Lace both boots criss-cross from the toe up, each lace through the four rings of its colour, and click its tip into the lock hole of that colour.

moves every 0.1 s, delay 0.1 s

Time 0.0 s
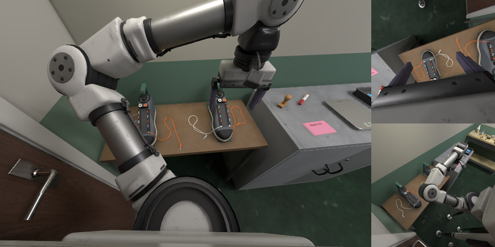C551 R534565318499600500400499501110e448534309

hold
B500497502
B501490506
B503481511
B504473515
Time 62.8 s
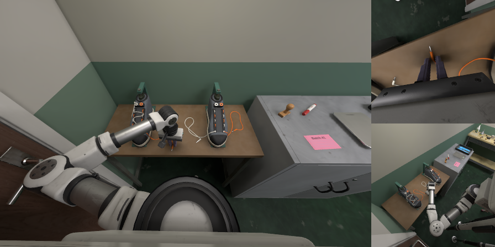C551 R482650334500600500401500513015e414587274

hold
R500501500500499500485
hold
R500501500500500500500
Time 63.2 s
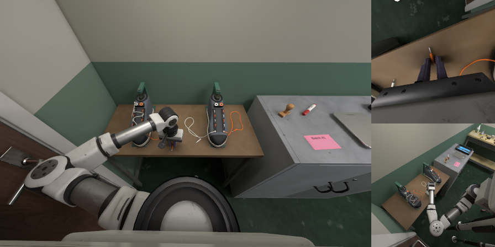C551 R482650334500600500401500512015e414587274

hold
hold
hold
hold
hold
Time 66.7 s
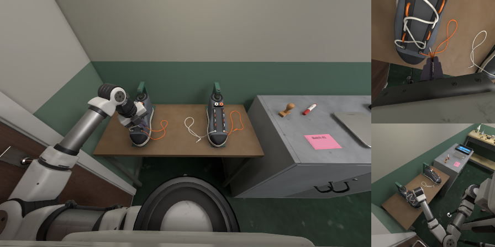C551 R448622345524595522562468571005e411590248

R486504504501468483500
R486504505501475487500
R490503503501485492500
R496502501500493497500
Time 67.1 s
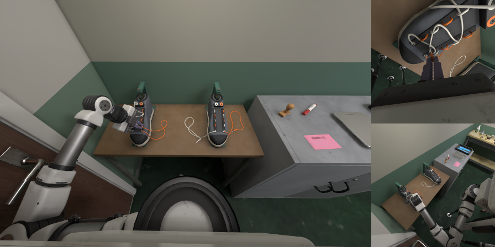C551 R443623346532589533527458587005e413598241

hold
R500500500500500500500
hold
hold
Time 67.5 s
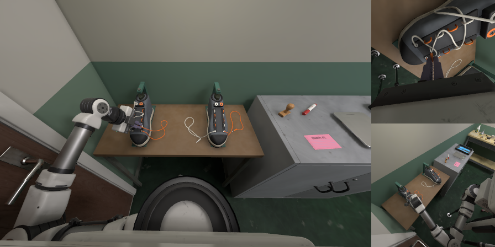C551 R442624346532588534523458588005e413598240

R498501502
R494502503
R491502505500497499500
R489502505500493500500
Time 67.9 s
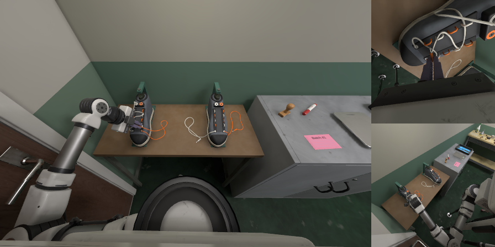C551 R441624347532588534523458588005e413599241

R488503507501487504500
R489504506502482509500
R492504505502480513500
R495503504502481513510
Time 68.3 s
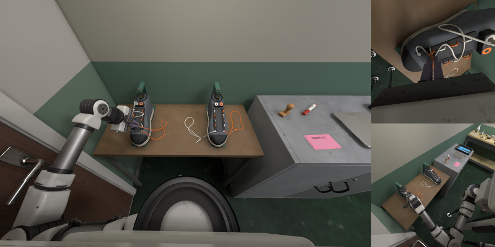C551 R436625350518590541508457590005e412596239

R498502502501488508500
hold
hold
hold
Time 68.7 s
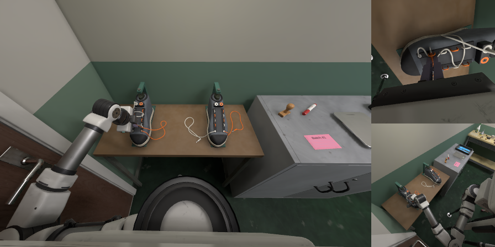C551 R435626350503590543499457590009e412594240

hold
R500499500
R501493497
R500487494
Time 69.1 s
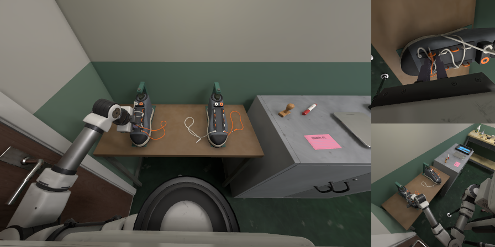C551 R435625350503590543499457590015e412594239

R497488494
R494493496
R495497498
R497498499
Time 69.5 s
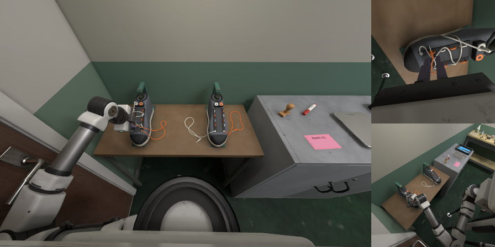C551 R434622348503590543499457590015e412592238

hold
hold
hold
R488502501
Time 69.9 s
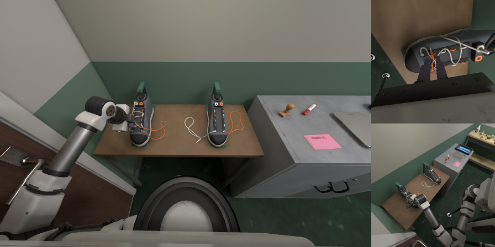C551 R434621348503590543499457590015e412592238

R477505501
R482510503
R495513506
R501512506
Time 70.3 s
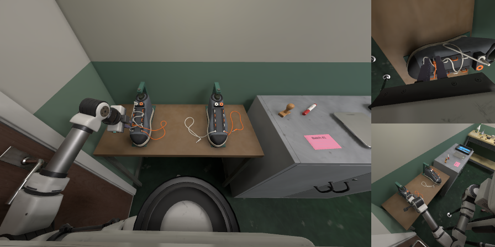C551 R428625349504590543499457590015e412594237

R501509504500499501485
R501505502
R501502501500500500500
hold
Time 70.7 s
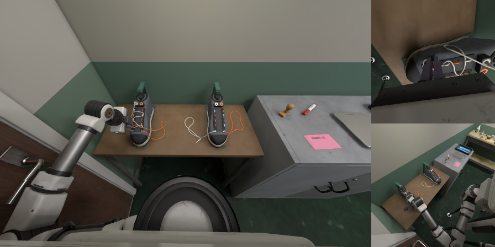C551 R428627351502590543499457590002e412594238

R499502501
R494502501
R486501500499500500500
R475500500498501501500
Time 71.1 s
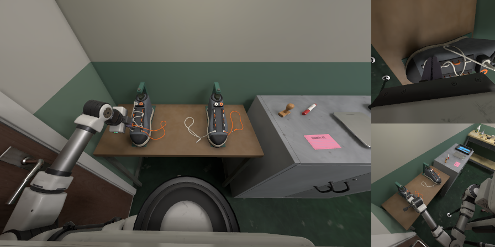C551 R425627351503590543499457590001e412594238

R467501501495504503500
R464506508489511506500
R466514517483518507500
R472525526480521507500
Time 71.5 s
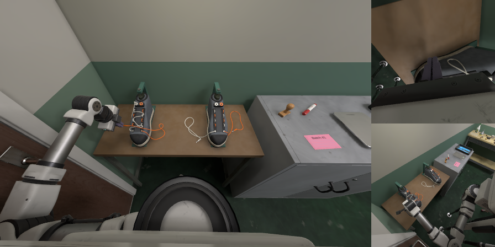C551 R410631355503597525519475595001e410588248

R478533529480521507500
R484536524482519505500
R487534516485516503500
R490529508491509502500
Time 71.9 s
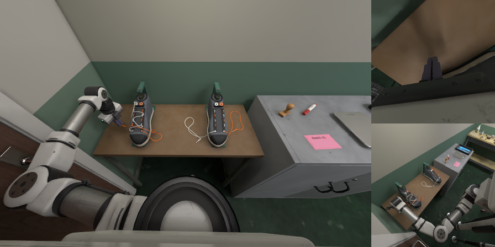C551 R404645364501600501544498590001e413584272

R493522504
R496512502
R498505500500500500514
hold
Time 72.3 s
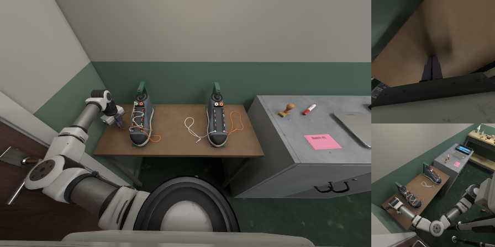C551 R402649365500600500545500590001e414586275

hold
hold
hold
hold
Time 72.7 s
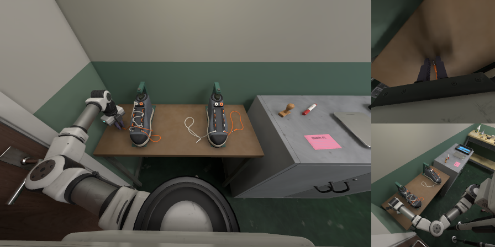C551 R402649364501600500545500590015e414587275

R502500500
R511500495
R520499490e497506487
R518500490e497504489
R511502495e499504494
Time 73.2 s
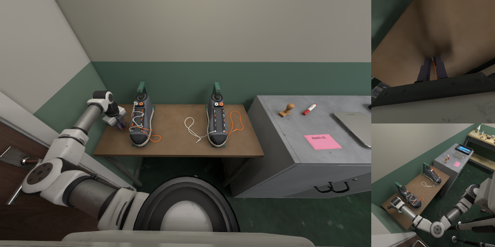C551 R408649362500600500545500590015e413588271

R504502498e500502498
R503501499e500501500
hold
R501501500
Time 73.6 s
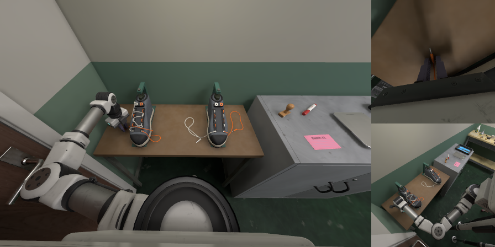C551 R409650361500600500544500590015e413588271

hold
hold
R500501500500500500485
hold
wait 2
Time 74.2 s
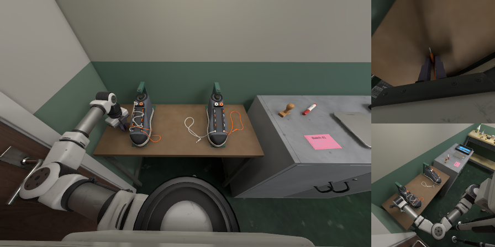C551 R409650361500600500545500590005e413588271

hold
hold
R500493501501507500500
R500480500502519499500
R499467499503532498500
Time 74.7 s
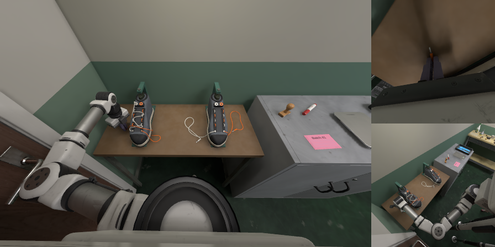C551 R409648361500600501551499586005e413586270

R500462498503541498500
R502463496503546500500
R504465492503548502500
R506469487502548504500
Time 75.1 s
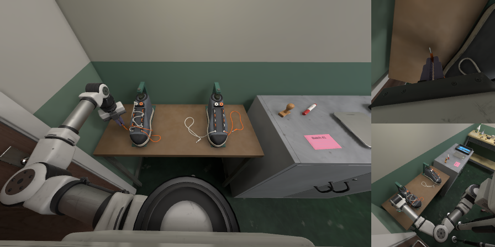C551 R410633360503600504590495543006e412579266

R509472482502547507500e496488481
R512477481502546510500
R515481482502545512500
R517486486502543514500
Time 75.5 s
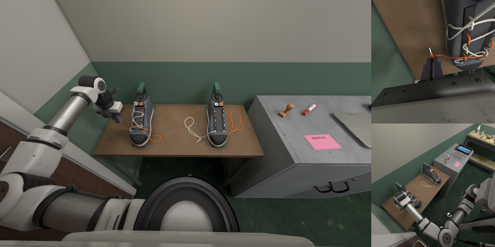C551 R414622353495600508597506478005e410574257

R520491491502542515500
R521497497502541517500
R523502502503539518500
R524505505504535518500e500500494
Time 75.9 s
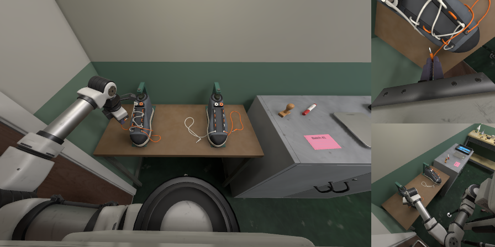C551 R422619350480596519564527428005e410570251

R525506507504530516500
R520505506503522511500
R511502504502511506500
hold
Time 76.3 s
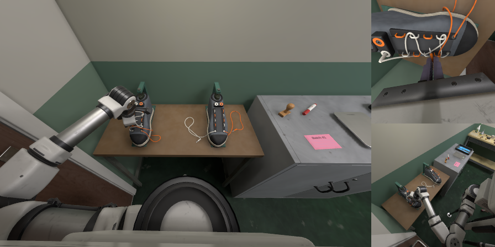C551 R431621352471590533526541412005e410570250

hold
hold
R504501501500500500500
R507502503500501500500
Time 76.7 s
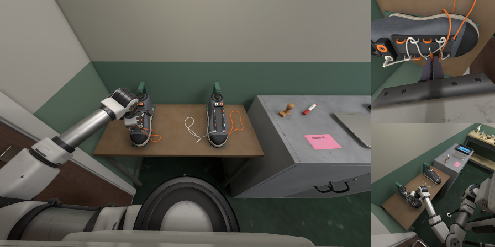C551 R431621352471590533525541412005e410570251

R510502505500504500500
R512502506501507500500
R512503506502513496500
R511504506503518491500
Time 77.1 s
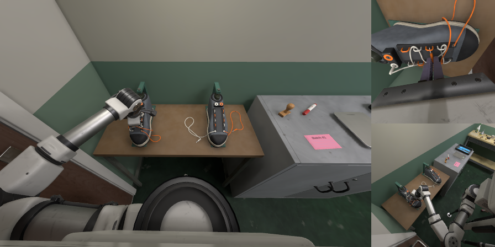C551 R436622354476590537517542411005e410571252

R508504505502520487500
R506503504502519487510
R504502503501512492500
hold
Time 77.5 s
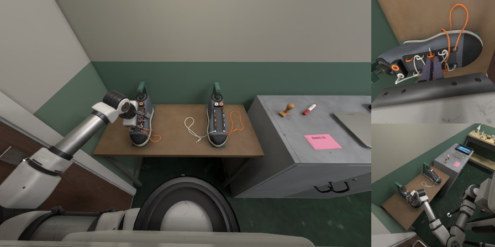C551 R439624356500590543501543410005e410578246

R501500500
hold
hold
R499499499
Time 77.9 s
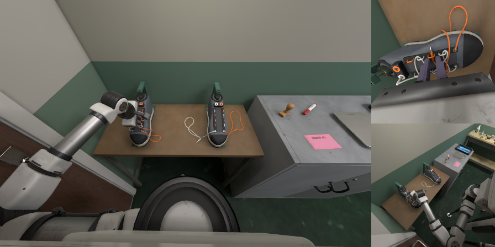C551 R439624356500591543501543409015e410578246

R499493496
R499488494
R501488494
R503492496
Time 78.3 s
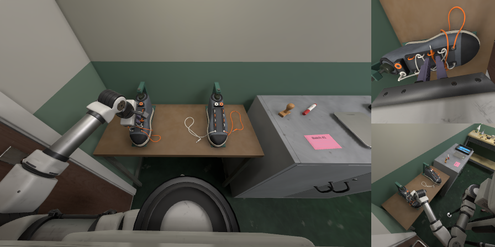C551 R439619354500591543501543409015e410577244

hold
R502499500
hold
R501500500
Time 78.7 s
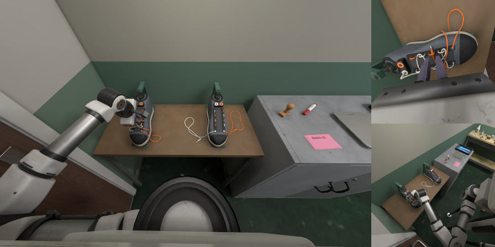C551 R440619354500591542501542409015e410576244

hold
hold
R512501500
R523503501
R519508504
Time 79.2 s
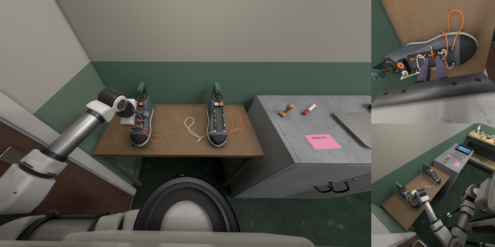C551 R444619354500591542501542409015e410576246

R507513506
R499513506500500499500e500511504
R499510504500500499485
R500505502
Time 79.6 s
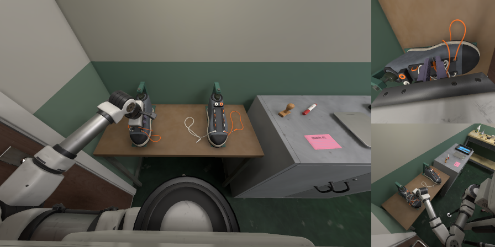C551 R446624356501591542501542409015e410579248

hold
hold
hold
hold
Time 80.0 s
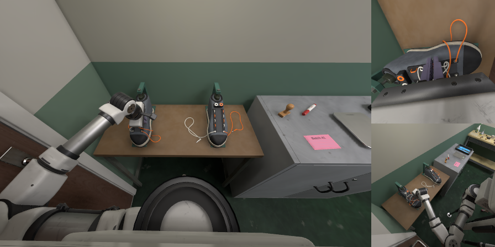C551 R446625356501591543501542409005e410580249

R501500500
R506499500
R514498499
R526497499497497499500
R534499502493492497500
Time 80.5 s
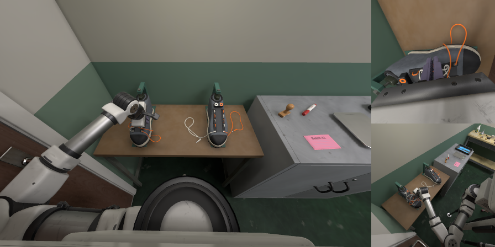C551 R452625356501591541503541409005e410578252

R536509513487485495500
R533520524482479493500
R526531533481477494500
R520537536483478496500
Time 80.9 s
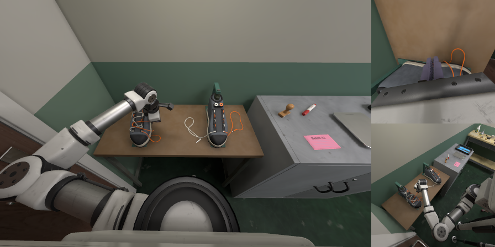C551 R465632364500598520530519406005e415576278

R516539529484479498500
R513537519486481499500
R509531511491488500500
R507523506497495500500
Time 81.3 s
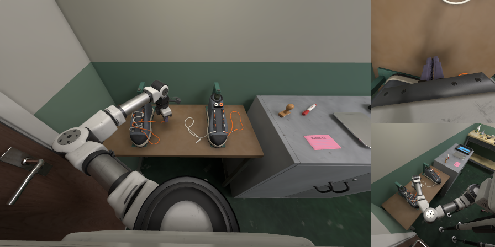C551 R471646374500600500553500415005e424581297

R504513503
R502505501501500500510
hold
hold
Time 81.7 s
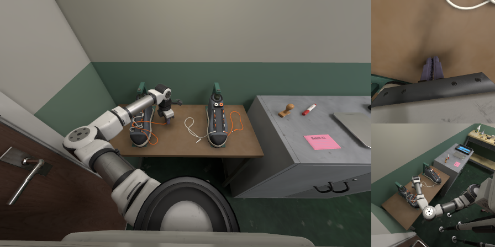C551 R472650375500600500554500416005e425583298

hold
hold
hold
R498500499
R490500494
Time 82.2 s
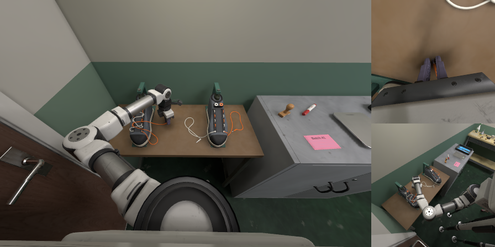C551 R472650374500600500554500416015e425583297

R483500489
R485501490
R491502494
hold
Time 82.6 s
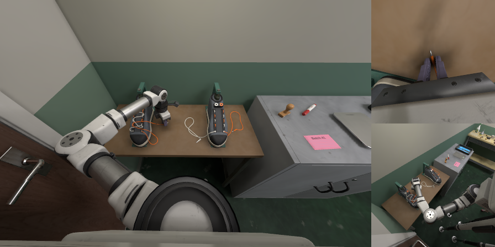C551 R466650371500600500554500416015e422583293

R498501499
hold
hold
hold
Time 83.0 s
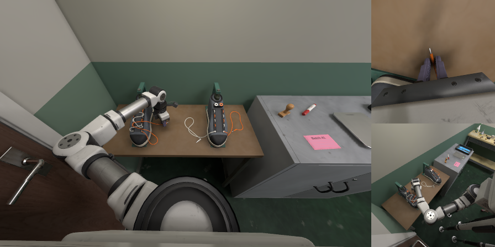C551 R466650371500600500554500416015e421583292

hold
R499500500500500500485
hold
hold
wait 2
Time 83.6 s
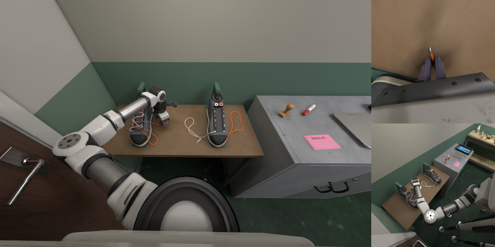C551 R465650371500600500554500416005e421583292

hold
R500497500500498500500
R500485500501489500500
R500470500502477501500
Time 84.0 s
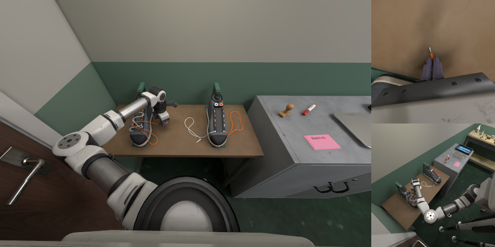C551 R465649371500600500556500417005e421582292

R500461499503465501500e497485496
R499458497503457500500
R497460493503454498500
R493463487502454496500
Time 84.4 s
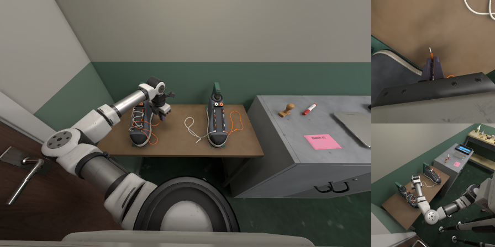C551 R465633370498600504590504456005e420574289

R490468480502454493500
R487471475502455490500
R485476475502456488500
R482481478501457486500
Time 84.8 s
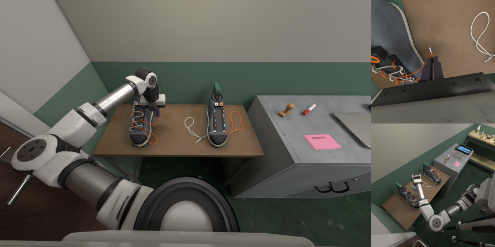C551 R461620361505600508598493519005e414571276

R480488484501459484500
R479494490502460483500
R477500498503462481500
R476505504503464481500
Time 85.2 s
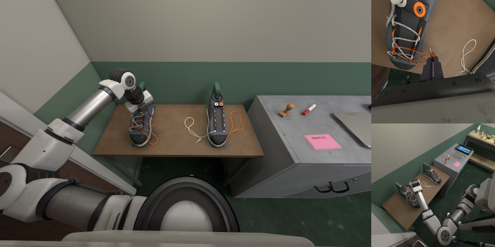C551 R453615355520596518567473569005e410577260

R475507507503469482500e499528476
R477507507503475485500
R485505505502485491500
R494502502501494497500
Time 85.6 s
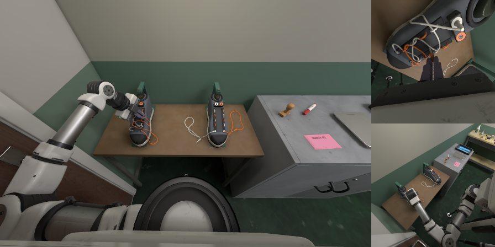C551 R443618358533589533526458587005e410586251

hold
hold
R497501501500500500500
R494501503
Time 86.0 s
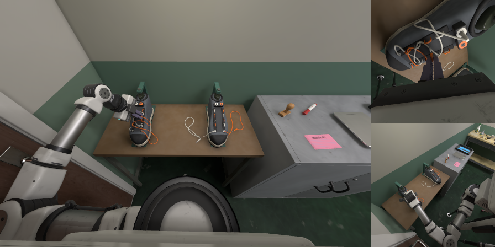C551 R442618358533588534524458588005e410586251

R490502505500497500500
R489503506501493500500
R488503507502487504500
R489504506502482509500
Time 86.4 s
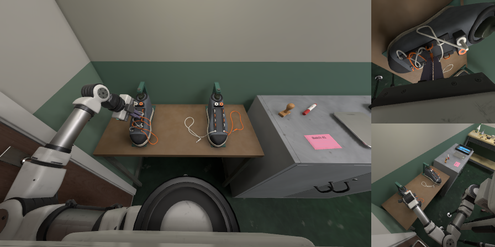C551 R438619360530588537517457589005e410586251

R491504505502479513500
R493503504501481513510
R496501502501488508500
hold
